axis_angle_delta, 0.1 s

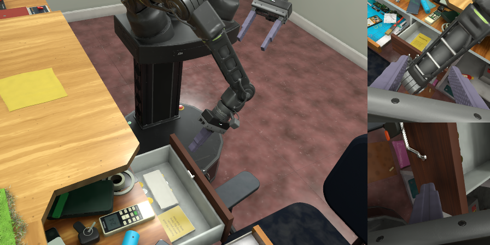R 482 -177 715, 0 -61 -79, 0 -79 61, 0. L 446 13 1070, 33 -71 -62, -91 -42 0, 70. Camera 1132 -641 1578, -61 39 -68, 48 88 7

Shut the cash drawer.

right position: 0.0 -0.3 0.0
left rotation: 0.98 0.20 0.07 0.1
